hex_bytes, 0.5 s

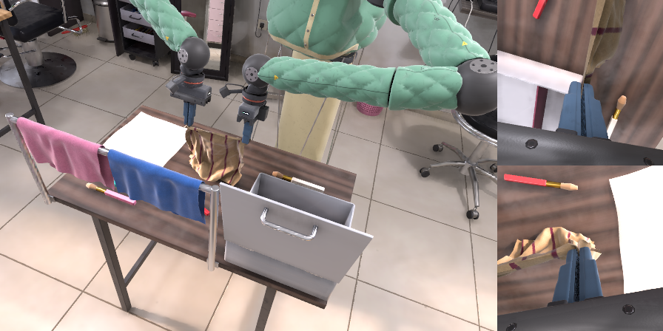R -118 685 892, -6 98 -17, -94 0 35, 2. L 60 682 825, -7 98 -18, 34 19 92, 2. Camera 1653, 7 69 72, 100 -10 0

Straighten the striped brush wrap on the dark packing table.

5218039E380995E801F7C802AD69DB9657FA807F82
